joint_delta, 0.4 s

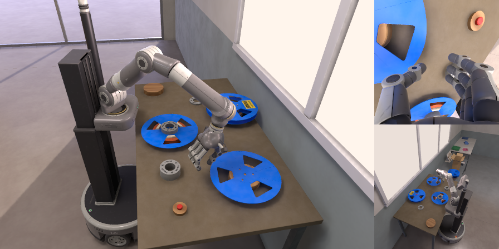R joints 33 42 1 73 -41 89 101, 551 -382 109, -26 -11 -96, -86 -42 28, 50, tips 0 -37 176, 30 36 178, 0 36 178, -30 35 178. Torso joints 708. Base. Camera 483 -1235 937, -1 81 -59, 100 2 1

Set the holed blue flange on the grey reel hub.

R471651444244474711549501t500499500i500500500m500500500r500500500 B500500500
